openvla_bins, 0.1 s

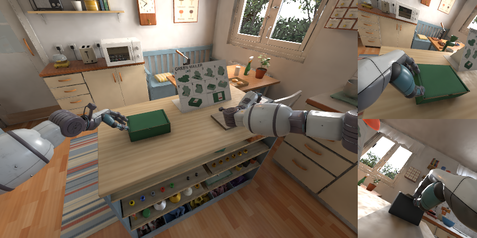R 468 -107 876, 71 6 70, 39 -86 -32, 0, tips 22 49 152, 29 66 154, 6 67 154. L -282 27 729, 69 39 61, 40 50 -77, 47, tips 24 -25 153, 31 -92 154, 6 -93 154. Base. Head -19 38. Camera 552, 0 -79 -61

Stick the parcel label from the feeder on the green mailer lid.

128 128 128 128 128 128 0 128 128 128 128 128 128 128 128 128 128 128 128 128 128 128 105 128 128 128 128 128 128 128 128 128 128 128 128 128 128
